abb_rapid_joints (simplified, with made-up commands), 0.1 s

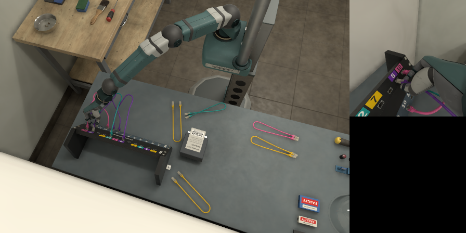R joints -51 69 42 21 60, 562 675 981, -17 62 -77, 99 12 -12, 2, tips 14 34 124, 16 57 125, 7 44 62. Torso joints 674. Base. Camera -4 933 2090, 16 -35 -93, -95 -30 -5
MoveAbsJ [-50.9,69.4,42.5,21.3,59.6], v10, fine, tool0;
g_MoveTo 1.6;
Set_thumb [14.1,33.9,123.6];
Set_index [16.0,56.6,124.8];
Set_middle [6.7,44.4,62.5];
Set_torso [674.2];
Set_base [0.0,0.0,0.0];

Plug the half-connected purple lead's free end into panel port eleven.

MoveAbsJ [-51.1,72.2,36.3,26.3,58.4], v300, fine, tool0;
g_MoveTo 0.0;
Set_thumb [16.3,47.6,119.1];
Set_index [17.9,43.1,119.5];
Set_middle [6.6,44.5,62.5];
Set_base [-0.1,0.0,0.0];
